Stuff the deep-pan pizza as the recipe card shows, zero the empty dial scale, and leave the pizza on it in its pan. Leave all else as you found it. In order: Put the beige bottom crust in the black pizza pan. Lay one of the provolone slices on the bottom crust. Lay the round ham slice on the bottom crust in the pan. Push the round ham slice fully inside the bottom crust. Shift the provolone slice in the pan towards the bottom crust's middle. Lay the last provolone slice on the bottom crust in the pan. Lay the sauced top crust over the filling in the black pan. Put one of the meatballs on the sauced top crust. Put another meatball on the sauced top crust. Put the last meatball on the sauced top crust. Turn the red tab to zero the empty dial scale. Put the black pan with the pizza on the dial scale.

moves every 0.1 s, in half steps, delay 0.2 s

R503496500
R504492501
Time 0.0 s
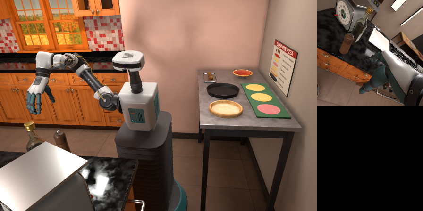C528 R358614481500600500481500402096t515488623i521606624m504606625r487607622l472604602e367591582

R503484502e493494503
R505472503e491482506
R504460505499500502500e491468506
R503452502e498454506
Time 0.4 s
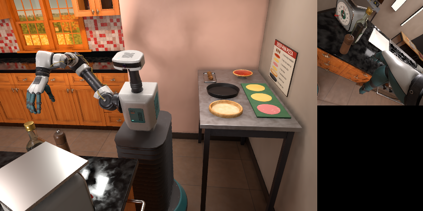C528 R358613481500600500481500402096t515488623i521606624m504606625r487607622l472604602e368590582

R503444502e507442505
R503442500e508438503
R504446498e503444502
R504450498e498450503
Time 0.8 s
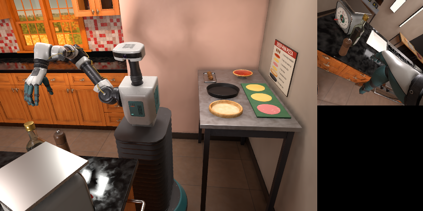C528 R358602482499600500481499402096t515488623i521606624m504606625r487607622l472604602e370579583

R503450500e498450503
R503450500e498450503
R504452498e496450502
R504452498e494452501
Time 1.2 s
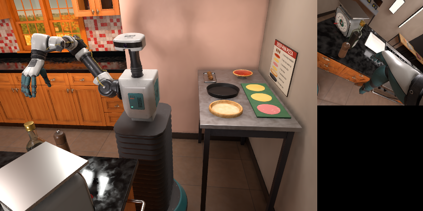C528 R358592482499600500481499402096t515488623i521606624m504606625r487607622l472604602e372566584

R502452497e494452501
R502452497e496452499
R502454497e496454499
R502454497e496456499
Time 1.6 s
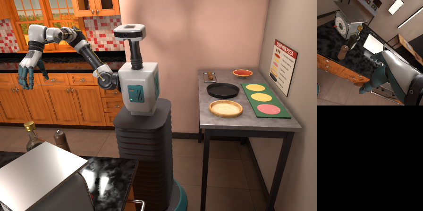C528 R359583482499600500481499402096t515488623i521606624m504606625r487607622l472604602e373554584

R502456497e496456499
R502456497e493458500
R503454495e496456499
R503456495e493456500
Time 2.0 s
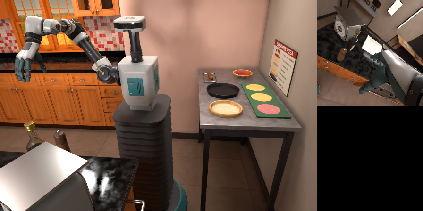C528 R358574482499600500481500402096t515488623i521606624m504606625r487607622l472604602e374543584

R502454497e493456500
R502456497501500498500e490458500
R502464497e483466500
R502476497e479478502
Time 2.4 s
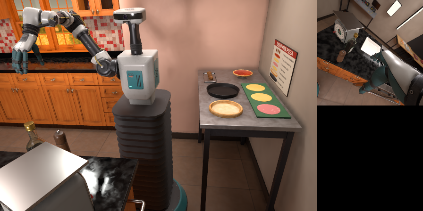C528 R358565482499600500481500402096t515488623i521606624m504606625r487607622l472604602e375532584

R502488497e484492501
Re491502499
hold
hold
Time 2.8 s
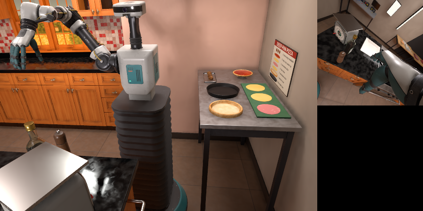C528 R358561481500600500481500402096t515488623i521606624m504606625r487607622l472604602e373526584

hold
R504494498
B500500501
B498501505
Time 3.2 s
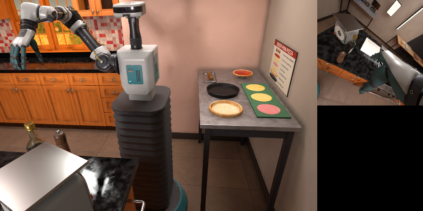C528 R358561481500600500481500402096t515488623i521606624m504606625r487607622l472604602e373526584

B495502513
B492503523
B489504532
B486505541
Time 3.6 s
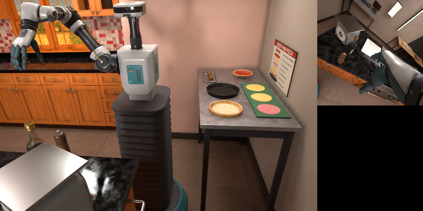C528 R361561479500600500484500401096t515488623i521606624m504606625r487607622l472604602e373526583

B483506549
B480507555
B478508561
B476509568
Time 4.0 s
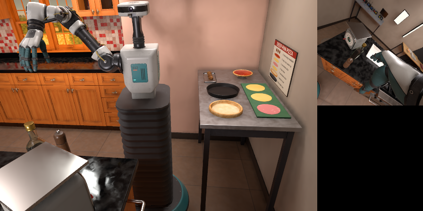C528 R375561472500600500497500400096t515488623i521606624m504606625r487607622l472604602e373526577

B475509572
B473509576
B472509578
B471509581
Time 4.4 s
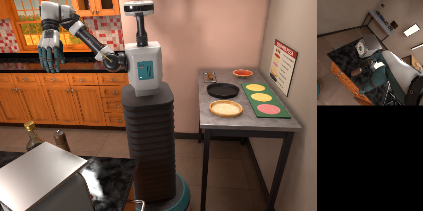C528 R399561465500600500518500402096t515488623i521606624m504606625r487607622l472604602e375526567

B472509580
B472510579
B472510578
B473509576
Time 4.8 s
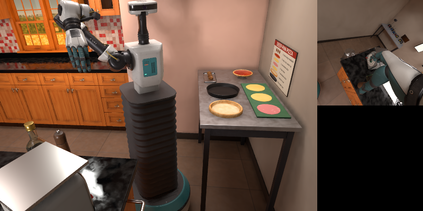C528 R426561463500600500542500409096t515488623i521606624m504606625r487607622l472604602e378526556

B476508570
B477508566
B479508561
B481507554
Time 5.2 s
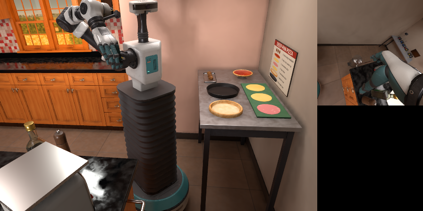C528 R453561467500600500561500421096t515488623i521606624m504606625r487607622l472604602e385526547

B484506546
B486505539
B490504529
B493503521
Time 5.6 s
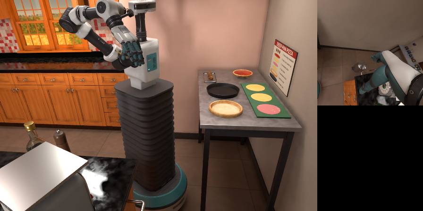C528 R470561473500600500573500432096t515488623i521606624m504606625r487607622l472604602e391526541

B496501512
B498501505
B500503507
B500506515
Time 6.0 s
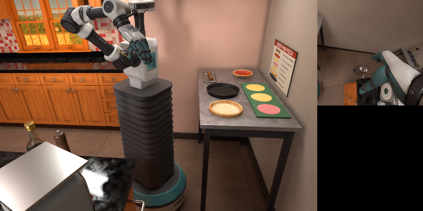C528 R476561476500600500577500436096t515488623i521606624m504606625r487607622l472604602e394526538

B499509525
B498513534
B498516543
B497518550
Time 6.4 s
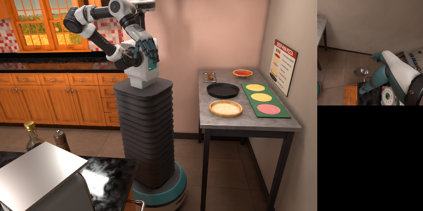C528 R485561478500600500580500440096t515488623i521606624m504606625r487607622l472604602e398526538

B497521556
B497524564
B496526569
B495527573
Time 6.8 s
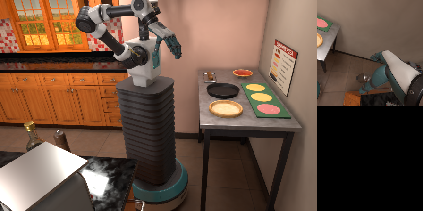C528 R509561490500600500589500454096t515488623i521606624m504606625r487607622l472604602e413526535

B495528576
B495529579
B495530580
B495529580
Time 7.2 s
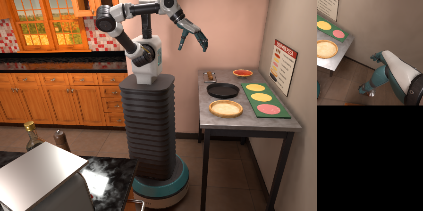C528 R540561513500600500597500475096t515488623i521606624m504606625r487607622l472604602e435525534

B495529578
B496528577
B496527573
B496525569
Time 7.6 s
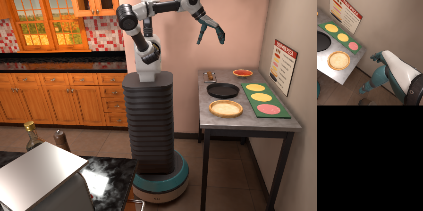C528 R566561544500600500600500499096t515488623i521606624m504606625r487607622l472604602e459526539

B496524563
B497522558
B497519551
B498516543
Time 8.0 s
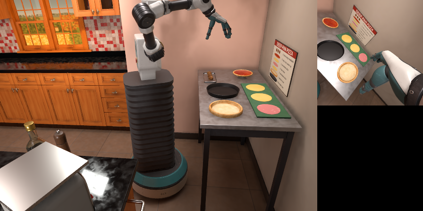C528 R581561575500600500598500520096t515488623i521606624m504606625r487607622l472604602e478526548

B498513536
B499510527
B499506518
B500503508
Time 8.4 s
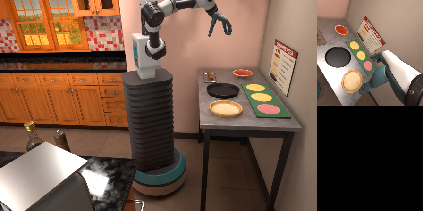C528 R587561595500600500595500532096t515488623i521606624m504606625r487607622l472604602e490526556

hold
hold
hold
hold
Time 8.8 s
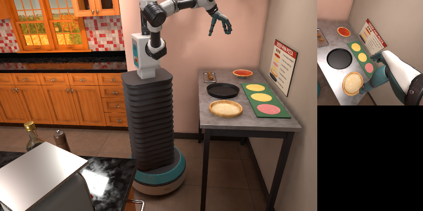C528 R588561598500600500594500534096t515488623i521606624m504606625r487607622l472604602e493526558

hold
hold
hold
hold
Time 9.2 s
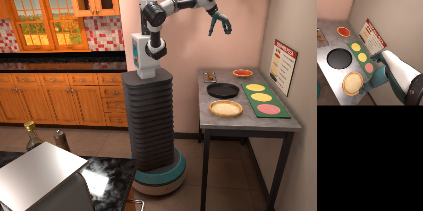C528 R588561598500600500594500534096t515488623i521606624m504606625r487607622l472604602e492526558

hold
hold
R501494506
R501494508
hold
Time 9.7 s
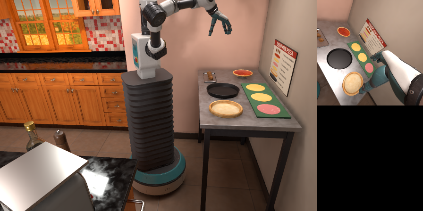C528 R588561598500600500594500534096t515488623i521606624m504606625r487607622l472604602e492526558

hold
R500496503
hold
hold
R502498504
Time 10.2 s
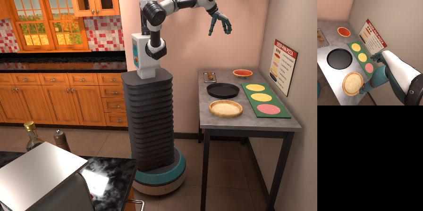C528 R588561599500600500594500534096t515488623i521606624m504606625r487607622l472604602e492525559

R503500502
R507504500
R512510496497498500500
R519516494
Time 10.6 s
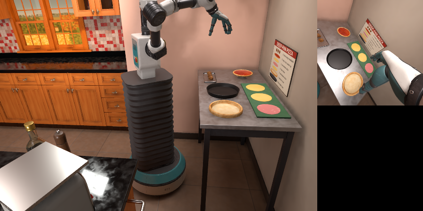C528 R588561598500600500594500534096t515488623i521606624m504606625r487607622l472604602e492525559

R523520492496498499500
R526524491497498498500
R529530491495498497500
R533534491494498498500
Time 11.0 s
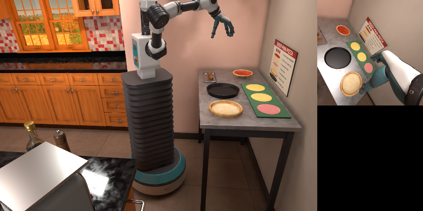C528 R592565596500600498593501536096t515488623i521606624m504606625r487607622l472604602e496528556

R536540491494496498500
R540544492495496497500
R542548493496496495500
R543552494496498495500
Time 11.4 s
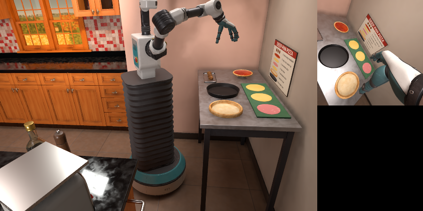C528 R599573593502600495593500538096t515488623i521606624m504606625r487607622l472604602e504535550

R545556495497498493500
R544560500496498492500
R543562501497498490500
R541564504498500489500
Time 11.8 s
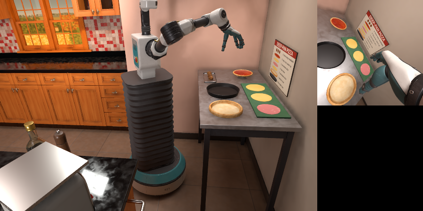C528 R608585591506600493592497539096t515488623i521606624m504606625r487607622l472604602e513548544

R540566509501500488500
R538568512501502488500
R534566514502502487500
R530566516502504487500
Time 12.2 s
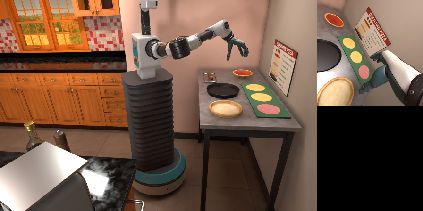C528 R617600591513599492591491539096t515488623i521606624m504606625r487607622l472604602e523567540

R526566518505506486500
R523562519505506486500
R518560523506508485500
R512558521505510486500e499596522
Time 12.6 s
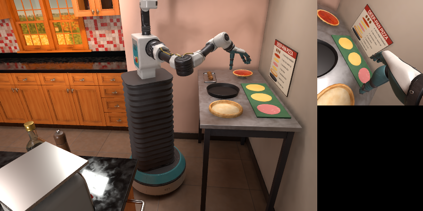C528 R623614594521598495592482536096t515488623i521606624m504606625r487607622l472604602e529590540

R507554522506512487500
R503550520508512486500
R499548519508514486500
R495544518506514487500
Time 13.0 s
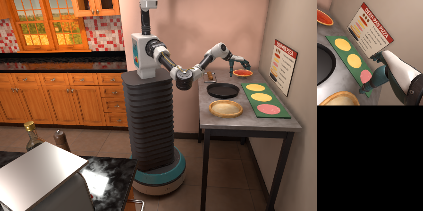C528 R626626598530595497592472528096t515488623i521606624m504606625r487607622l472604602e530613545

R493540517508516489500
R490538515507516490500
R486534512507516490500
R483528510505516489500
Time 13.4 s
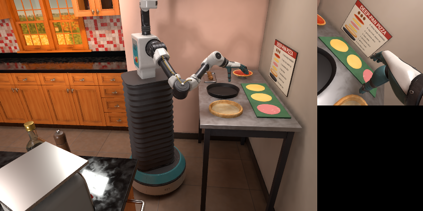C528 R625636600538592499591462517096t515488623i521606624m504606625r487607622l472604602e526631552

R483524507504516491500
R483520507505514493500
R483520507506514495500
R484516506503514495500
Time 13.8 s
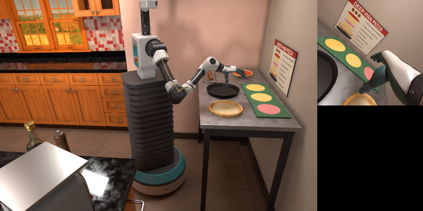C528 R622642602544590498590456505096t515488623i521606624m504606625r487607622l472604602e520644561

R485512504503512495500
R487510505502510497500
R488508504502508497500
R490504503
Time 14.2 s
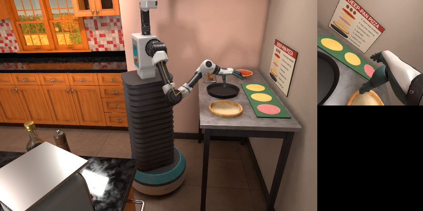C528 R619646602547588496588452495096t515488623i521606624m504606625r487607622l472604602e515652569

R496502502500502500500
R498500503500502500500
hold
hold
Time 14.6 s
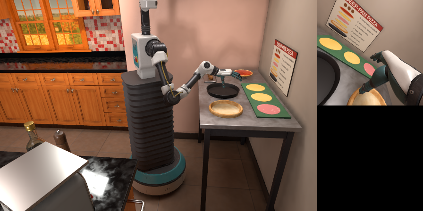C528 R617647602548588495587452492096t515488623i521606624m504606625r487607622l472604602e512655571

hold
R480500491500512500500t500510501i500490501m500489500r500489500l500492504
R459504478502524501500t500512501i500488501m500488500r500488500l500491505
R442508471502532501500t500512501i500486501m500488500r500488500
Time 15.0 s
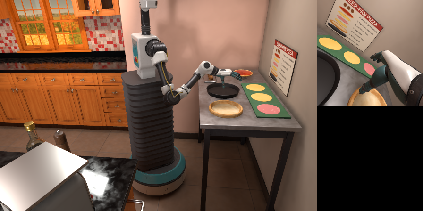C528 R617647602548587495587451491096t515488623i521605624m504606625r487607622l472604602e512655572

R435510467500536503500t500512500i500489500m500488500r500489500l501493503
R432512464500538503500t500513500i500488500m500488500r500488500l501491503
R431512463500540503500t500512500i500490500m500488500r500488500l501490502
R431512463500542503500t500512500i500489500m500488500r500488500l500487501
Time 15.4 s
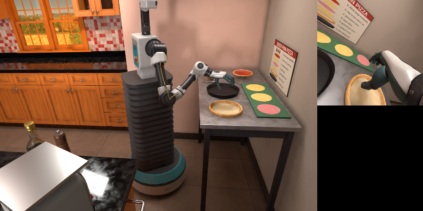C528 R605649595545588485583453471070t515504624i521588626m504590625r488590622l472594608e504658574

R431512463500542503500t500510500i500490500m500488500r500489500l500488500
R433512463500540503500t500503500i500498500m500499500r500494500l500493500
R435512464500538503500t501513498i500493499m500497499r500496500l500495500
R444510468499534502500t500503500i500497500m500498500r500498500
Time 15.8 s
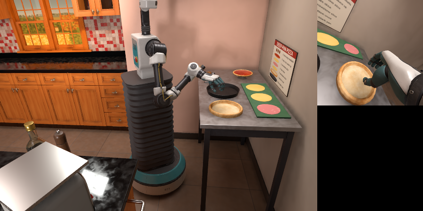C528 R591652587538589474572454448042t515518624i521575626m504575625r488576622l473578609e495662579

R457508477499526502500t500501500i500497500m500498500
R476502488499514502500t501511498i500492499m500495500
R491500499t500499500i500501500m500499500
Ri500501500m500499500
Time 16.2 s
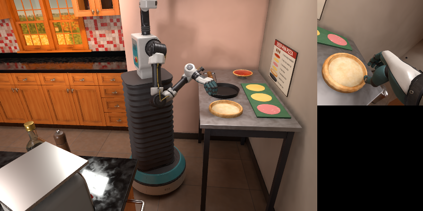C528 R580654580531589466559454434036t515522624i521572626m504574625r488573622l473575609e489662581

Rt499493501
hold
B500504504
B501514513
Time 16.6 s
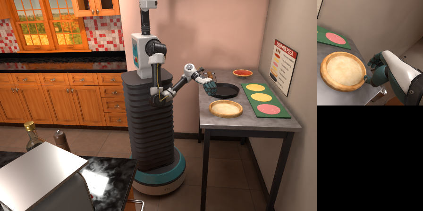C528 R579654580530589466559454434034t515522624i521572625m504572625r488573622l473575609e489662581

R500496507500502500500 B501524522
B502526523
B501516514
hold
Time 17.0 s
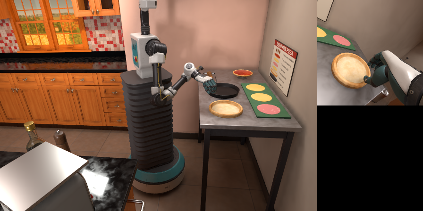C528 R581654591532589468562455436035t515522624i521572625m504572625r488573622l473575609e490663588

hold
hold
hold
hold
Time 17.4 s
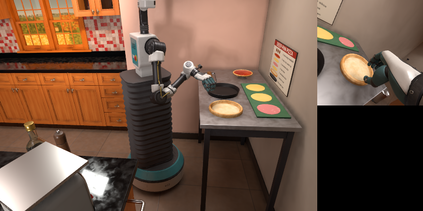C528 R581654595532589468563455437035t515522624i521572625m504572625r488573622l473575609e491662590

hold
hold
hold
hold
